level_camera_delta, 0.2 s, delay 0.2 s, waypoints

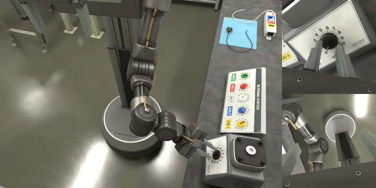R -196 271 398, 0 100 0, -97 0 24, 110. L 199 725 271, 77 61 -20, -59 56 -58, 26. Camera 1682, -6 80 60, 100 7 0

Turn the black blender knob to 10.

R501500500 L501501500500499500500
